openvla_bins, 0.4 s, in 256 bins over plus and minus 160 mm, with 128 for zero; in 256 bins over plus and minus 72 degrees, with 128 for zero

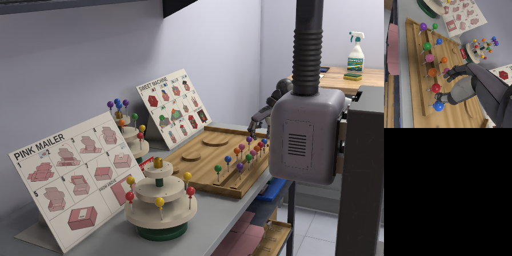R 260 30 1625, 3 95 32, -98 9 -17, 38, tips 12 14 105, 20 64 106, 5 64 106, -8 34 55. Base. Camera 676, -3 -95 -32

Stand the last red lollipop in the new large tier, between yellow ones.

128 130 128 128 128 128 121 128 128 128 128 128 128 128 128 128 128 128 128 128 128 128
